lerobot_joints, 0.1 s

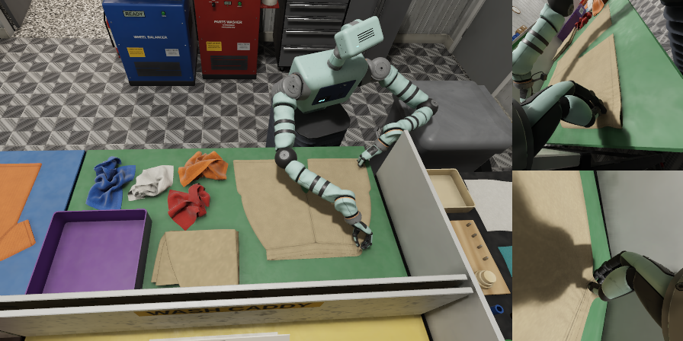R joints 71 38 -46 62 61 -48 -17, 760 -183 813, 51 -30 -81, 57 82 4, 0, tips 14 36 102, 17 48 105, 4 49 104. L joints 63 54 -56 124 90 -69 18, 416 53 811, -1 0 -100, -21 98 0, 0, tips 13 -49 96, 19 -41 101, 3 -46 102. Torso joints 161. Base. Camera 1019 -783 1953, -52 25 -81, 37 93 5
{"right_j1.pos": 71.4, "right_j2.pos": 38.2, "right_j3.pos": -46.2, "right_j4.pos": 62.4, "right_j5.pos": 60.9, "right_j6.pos": -48.1, "right_j7.pos": -16.6, "right_grip.pos": 0, "right_thumb_x.pos": 13.6, "right_thumb_y.pos": 35.6, "right_thumb_z.pos": 101.6, "right_index_x.pos": 17.2, "right_index_y.pos": 48.4, "right_index_z.pos": 104.5, "right_middle_x.pos": 3.5, "right_middle_y.pos": 48.6, "right_middle_z.pos": 103.7, "left_j1.pos": 63.3, "left_j2.pos": 54.4, "left_j3.pos": -56.1, "left_j4.pos": 123.6, "left_j5.pos": 90.3, "left_j6.pos": -68.6, "left_j7.pos": 18.1, "left_grip.pos": 0, "left_thumb_x.pos": 12.6, "left_thumb_y.pos": -48.9, "left_thumb_z.pos": 95.7, "left_index_x.pos": 18.7, "left_index_y.pos": -41.1, "left_index_z.pos": 100.9, "left_middle_x.pos": 3.3, "left_middle_y.pos": -46.4, "left_middle_z.pos": 101.7, "t1.pos": 161.4, "forward.pos": 0.0, "left.pos": 0.0, "turn_left.pos": 0.0}

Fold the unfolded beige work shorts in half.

{"right_j1.pos": 71.1, "right_j2.pos": 38.6, "right_j3.pos": -46.1, "right_j4.pos": 63.0, "right_j5.pos": 61.0, "right_j6.pos": -48.3, "right_j7.pos": -16.4, "right_grip.pos": 0, "right_thumb_x.pos": 14.6, "right_thumb_y.pos": 43.9, "right_thumb_z.pos": 98.4, "right_index_x.pos": 16.6, "right_index_y.pos": 39.4, "right_index_z.pos": 101.2, "right_middle_x.pos": 3.6, "right_middle_y.pos": 46.1, "right_middle_z.pos": 102.7, "left_j1.pos": 63.4, "left_j2.pos": 54.1, "left_j3.pos": -56.3, "left_j4.pos": 123.5, "left_j5.pos": 90.1, "left_j6.pos": -68.7, "left_j7.pos": 18.4, "left_grip.pos": 0, "left_thumb_x.pos": 12.6, "left_thumb_y.pos": -33.9, "left_thumb_z.pos": 104.7, "left_index_x.pos": 17.7, "left_index_y.pos": -47.1, "left_index_z.pos": 105.9, "left_middle_x.pos": 3.3, "left_middle_y.pos": -47.4, "left_middle_z.pos": 105.7, "t1.pos": 161.4, "forward.pos": 0.0, "left.pos": -0.1, "turn_left.pos": 0.0}
